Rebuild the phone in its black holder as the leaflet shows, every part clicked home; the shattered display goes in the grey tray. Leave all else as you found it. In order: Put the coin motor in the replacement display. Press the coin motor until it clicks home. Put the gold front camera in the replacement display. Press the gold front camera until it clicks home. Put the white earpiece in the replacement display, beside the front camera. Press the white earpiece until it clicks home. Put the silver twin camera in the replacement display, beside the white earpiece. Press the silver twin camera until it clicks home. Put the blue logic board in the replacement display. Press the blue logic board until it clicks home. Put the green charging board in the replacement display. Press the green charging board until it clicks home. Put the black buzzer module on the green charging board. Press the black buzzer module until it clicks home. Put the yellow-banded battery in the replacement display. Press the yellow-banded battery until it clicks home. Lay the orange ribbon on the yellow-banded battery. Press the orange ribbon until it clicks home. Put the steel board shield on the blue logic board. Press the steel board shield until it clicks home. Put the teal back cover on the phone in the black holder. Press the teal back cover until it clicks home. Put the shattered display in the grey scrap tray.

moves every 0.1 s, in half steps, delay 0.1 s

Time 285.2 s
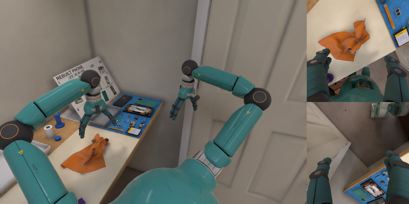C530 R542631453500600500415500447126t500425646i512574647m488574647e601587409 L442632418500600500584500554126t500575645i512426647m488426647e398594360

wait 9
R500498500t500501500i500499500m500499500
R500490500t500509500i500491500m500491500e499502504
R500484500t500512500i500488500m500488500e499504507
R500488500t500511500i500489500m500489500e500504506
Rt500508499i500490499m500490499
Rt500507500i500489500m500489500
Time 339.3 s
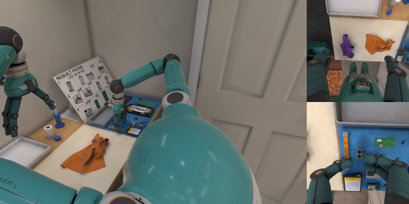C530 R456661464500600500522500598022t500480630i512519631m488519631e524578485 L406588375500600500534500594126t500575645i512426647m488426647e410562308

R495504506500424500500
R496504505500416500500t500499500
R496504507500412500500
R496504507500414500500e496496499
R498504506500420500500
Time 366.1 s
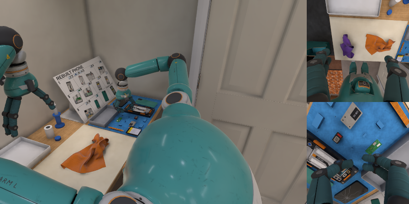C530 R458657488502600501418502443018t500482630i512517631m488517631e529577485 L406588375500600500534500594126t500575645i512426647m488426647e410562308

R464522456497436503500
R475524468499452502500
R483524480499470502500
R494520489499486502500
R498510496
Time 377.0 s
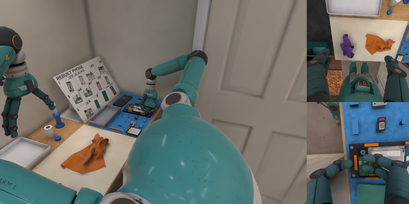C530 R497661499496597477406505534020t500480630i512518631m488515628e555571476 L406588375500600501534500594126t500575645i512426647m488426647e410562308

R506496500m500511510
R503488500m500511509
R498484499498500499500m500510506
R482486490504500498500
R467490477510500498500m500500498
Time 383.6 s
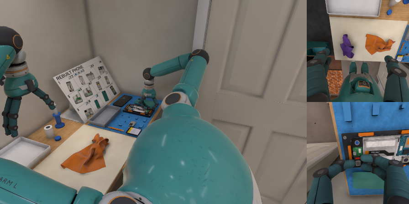C530 R496660505500600500406500535011t500486629i512514631m488514631e556569475 L406588375500600500534500594126t500575645i512426647m488426647e410562308

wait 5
Rt500501499i500499499m500499499
Rt500501500i500499500m500499500
Rt500498500i500502500m500502500
Rt500497500i500503500m500503500
hold
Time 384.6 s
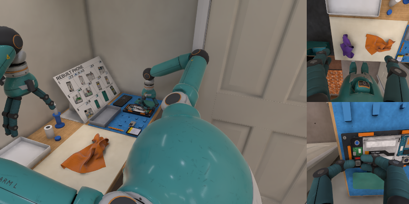C530 R496661505500600500406500535011t500485630i512514631m488514631e556569475 L406588375500600500534500594126t500575645i512426647m488426647e410562308

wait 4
Ri500499500
hold
Rm500499499
hold
hold
R500496500
R496494502500494503500
R487496502502486507500
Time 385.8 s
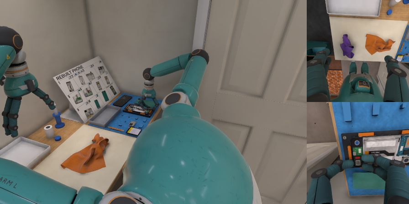C530 R496660505500600500406500534016t500482629i512516631m488516630e557569475 L406588375500600500534500594126t500575645i512426647m488426647e410562308

R482500503504480511500
R482502503504476511500
R486504504503482508500
R493508502502492504500
R500512500
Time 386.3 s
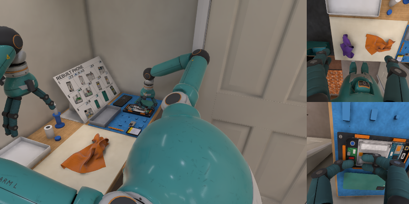C530 R491660506492600502402492518016t500483629i512516631m488516630e557569475 L406588375500600500534500594126t500575645i512426647m488426647e410562308

R500516500t500500501
R500520500
R498520499
R497520500t500498504
R497520500t500498506
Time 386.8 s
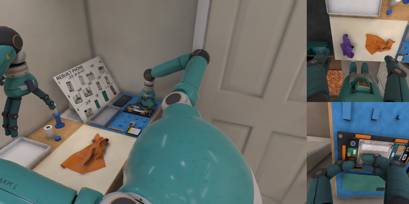C530 R492661506492600503402492518014t500485626i512516631m488516630e557569475 L407588375500600501535500594126t500575645i512426647m488426647e410562308

Rt500497507
hold
Rt500496508
Rt500495508
Rt500495509
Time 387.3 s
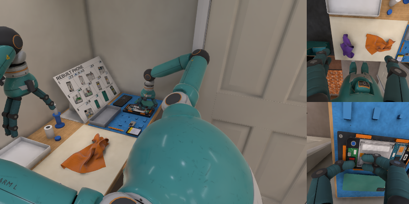C530 R492661506492600503402492518014t500485626i512516631m488516630e557569475 L407588375500600501535500594126t500575645i512426647m488426647e410562308

hold
R494514500t500483509i500509500m500509500
R494502500t500471509i500518502m500518502
R497494500t500468507
R503488500t500470505i500511501
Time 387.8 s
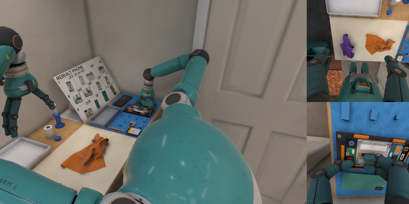C530 R491660506492600502402492518036t500473632i512526632m488526632e557569475 L406588375500600500534500594126t500575645i512426647m488426647e410562308

R504486490499492502500t500478502
R497490470500478500500t500490500
R485492444500458497500t500509497e507504498
R474498417498436496500t500515497
R469502393501418496500t500514497
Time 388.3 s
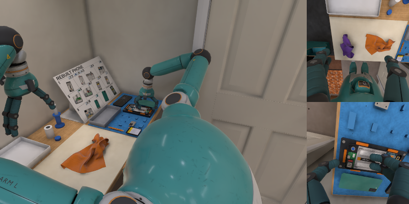C530 R490657500493600501400493501065t500451635i512533633m488533632e558569474 L406588375500600500535500594126t500575645i512426647m488426647e410562308

R465506379501408496500
R465508376502408494500
R465508379502410494500
R469510393503420497500
R474510411501434498500
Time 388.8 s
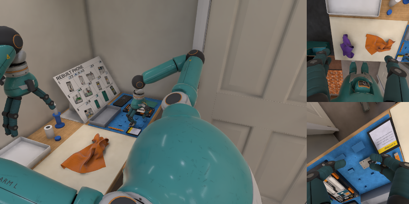C530 R480658468498600499431498428051t500465631i512533633m488534632e550571478 L406588375500600500534500594126t500575645i512426647m488426647e410562308

R481510436501450498500
R487510460500468500500
R494508479500484500500
hold
hold
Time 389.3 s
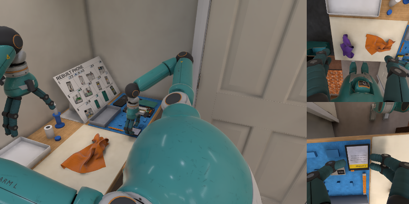C530 R476661453499600500466500406051t500465631i512533633m488534632e539575483 L406588375500600500535500594126t500575645i512426647m488426647e410562308

R500500500
hold
hold
R500504500
R500510500
R500510500
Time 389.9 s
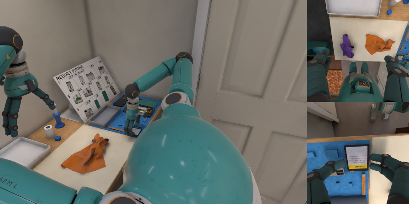C530 R476661452499600500466500406051t500465631i512533633m488534632e539575483 L406588375500600500534500594126t500575645i512426647m488426647e410562308

R500508500
hold
R500502500
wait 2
R500502500t500504498i500495498m500495498
R502504501
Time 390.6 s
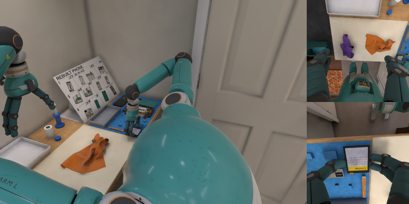C530 R476663452500600500466500406050t500466631i512533632m488533632e538575483 L406588375500600500534500594126t500575645i512426647m488426647e410562308

hold
Rt500500501i500501500m500501500
Rt500502501i500499500m500499500
Rt500503501
Rt500503500i500498499m500497499
Rt500503499
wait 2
R501496498
R500490503
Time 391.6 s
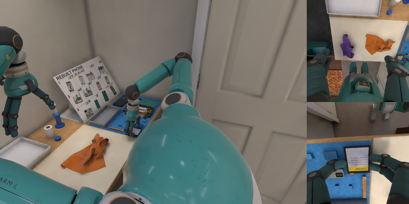C530 R476663453500600500465500406048t500467631i512532631m488532631e539575483 L406588375500600500534500594126t500575645i512426647m488426647e410562308

R500486518
R504486541
R508488570
R512490596
R514490615
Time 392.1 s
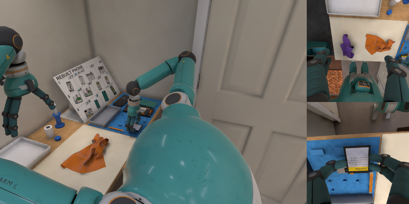C530 R477660464499600500466500406048t500467631i512532631m488532631e546572480 L406588375500600500535500594126t500575645i512426647m488426647e410562308

R514492621e526498491
R514494621
R512496614
R511498597
R508500576
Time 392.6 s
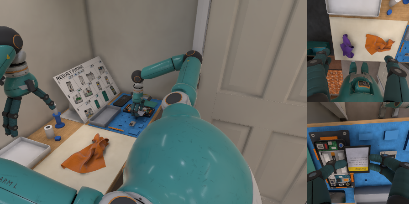C530 R481658495500600500465500406048t500467631i512532631m488532631e549572479 L406588375500600500534500594126t500575645i512426647m488426647e410562308

R506504551
R503506530
R499502513
R499500504
hold
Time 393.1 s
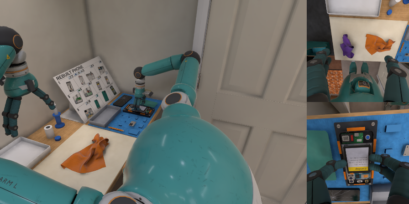C530 R482659505500600500466500406048t500467631i512532631m488532631e547573480 L406588375500600500534500594126t500575645i512426647m488426647e410562308

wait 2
R500502500
R500506500
R500506500
R500504500
hold
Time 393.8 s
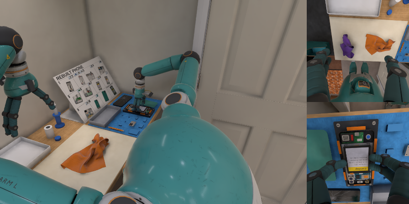C530 R482660505500600500466500406048t500467631i512532631m488532631e547573480 L406588375500600500534500594126t500575645i512426647m488426647e410562308

R501502498
hold
R500500500
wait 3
Rt500502499i500499500m500499499
Rt500501500i500499500m500499500
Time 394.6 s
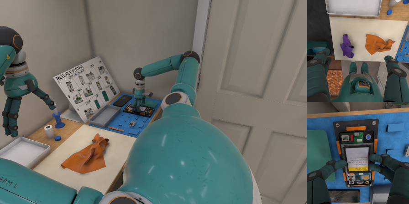C530 R482660505500600500465500406048t500467631i512532631m488532631e547573480 L406588375500600500535500594126t500575645i512426647m488426647e410562308

R500498500t500500501i500500501m500500501
R500496500
R500494500
Rt500500499i500501500m500501500
Ri500501500
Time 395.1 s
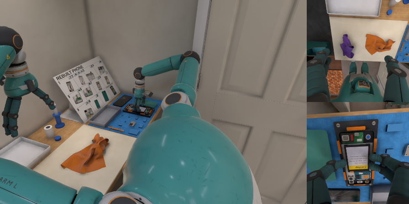C530 R482659505500600500465500406048t500467632i512532632m488532632e547573480 L406588375500600500534500594126t500575645i512426647m488426647e410562308

Rt500499499
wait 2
Rt500505499i500495499m500495499
R502502501
Ri500496499
Rt500503499i500494499m500494499
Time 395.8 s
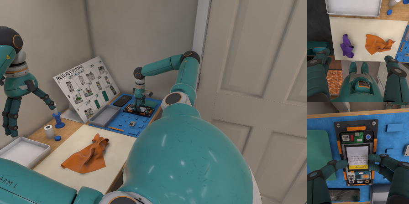C530 R482660505500600500466500406041t500470630i512528631m488528631e547573480 L406588375500600500534500594126t500575645i512426647m488426647e410562308

Rt500506500m500495500
Rt500508497i500495498m500495498
Rt500502500i500498500m500498500
Rt500504498i500494498m500494498
Rt500512494i500487495m500487495
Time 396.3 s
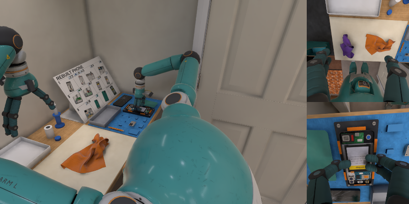C530 R482660505500600500466500406029t500476629i512523630m488523630e547573480 L406588375500600500534500594126t500575645i512426647m488426647e410562308

Rt500501500i500498500m500498500
Rt500496502i500504502m500504502
R499502502
R500502503t500496502
hold
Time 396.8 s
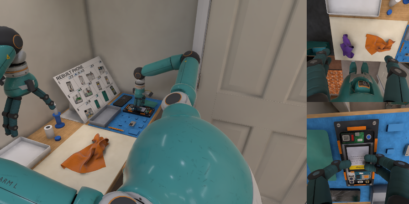C530 R482660506500600500466500406029t500476629i512522630m488522630e547573480 L406588375500600500534500594126t500575645i512426647m488426647e410562308

R503500503
hold
R502504501
R500508500
R500510500
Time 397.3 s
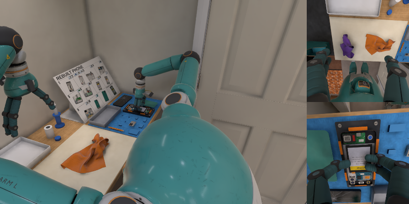C530 R483661506500600500466500406030t500476629i512523630m488523630e547573480 L406588375500600500534500594126t500575645i512426647m488426647e410562308

R497506500
R499506502
R500512500
R501518498
R501520498
R500520500i500501502
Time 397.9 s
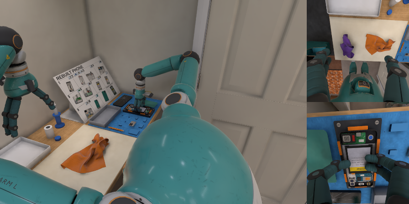C530 R482662506499600501465501406029t500476628i512522629m488522629e547573480 L406588375500600500534500594126t500575645i512426647m488426647e410562308

Rt500500502m500501502
hold
Rm500502503
Ri500502503
Rt500500503
Ri500502504m500502503
R500514500t500492503i500509504m500509503
R500504500t500491503i500510504m500510503
R500494500t500490502i500512503m500512502
R500486500t500491502i500511502m500510502
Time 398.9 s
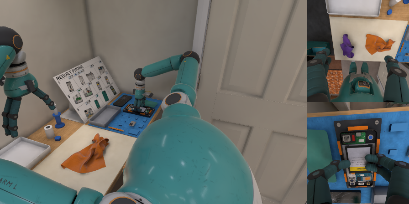C530 R482661506500600501466500406038t500472630i512527631m488528631e547573480 L406588375500600500534500594126t500575645i512426647m488426647e410562308

R500484500t500493501m500503500
Rt500500499i500498499m500497499
Rt500504498i500495498m500495498
hold
hold
